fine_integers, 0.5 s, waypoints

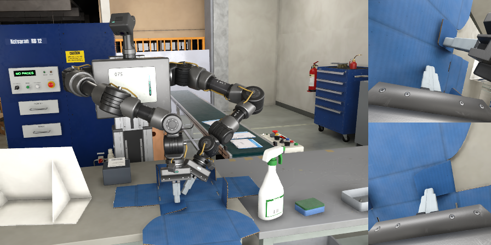R 553 89 66, 22 -3 -98, -13 -99 0, 0. L 479 138 57, 26 -59 -76, -12 -80 59, 0. Base. Camera 1646 -157 626, -94 24 -23, 26 97 -3
55334,8943,6585,31012,-2012,3453,0,47883,13836,5694,24727,-388,3810,0,0,0,0

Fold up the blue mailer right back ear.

55049,5334,11480,31043,-2001,3340,0,47906,13822,4391,24873,-376,3662,0,2,0,5
